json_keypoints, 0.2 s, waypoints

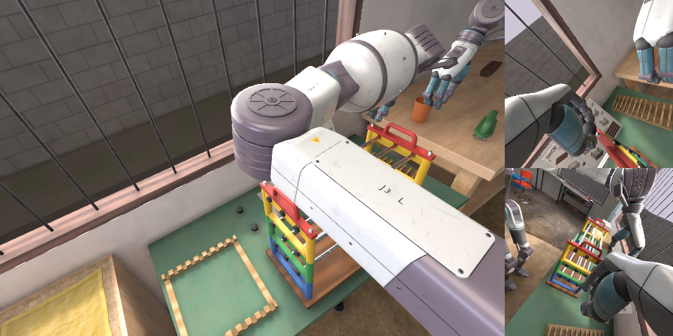R 590 -419 433, 0 0 -100, 8 100 0, 20, tips 22 38 153, 33 78 154, 9 78 155. L 662 -210 444, 2 7 -100, -92 40 1, 23, tips 21 -36 153, 33 -80 154, 9 -80 154. Base. Camera 211 444 918, 68 -30 -67, -51 -85 -13
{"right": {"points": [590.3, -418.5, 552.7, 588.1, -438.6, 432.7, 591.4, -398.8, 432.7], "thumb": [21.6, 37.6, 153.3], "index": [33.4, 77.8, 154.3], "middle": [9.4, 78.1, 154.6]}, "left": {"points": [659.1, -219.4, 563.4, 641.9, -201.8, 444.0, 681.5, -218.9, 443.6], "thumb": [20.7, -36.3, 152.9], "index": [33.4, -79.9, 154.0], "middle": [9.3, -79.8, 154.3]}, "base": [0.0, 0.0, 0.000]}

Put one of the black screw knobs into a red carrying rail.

{"right": {"points": [590.3, -418.4, 552.7, 588.1, -438.4, 432.7, 591.4, -398.7, 432.7], "thumb": [21.8, 37.7, 153.3], "middle": [9.4, 78.0, 154.6]}, "left": {"points": [658.1, -217.8, 555.5, 648.1, -204.0, 435.8, 674.3, -215.4, 435.7], "thumb": [21.3, -47.6, 150.0], "index": [32.6, -75.0, 152.7], "middle": [9.1, -73.2, 151.7]}, "base": [0.0, 0.1, 0.000]}
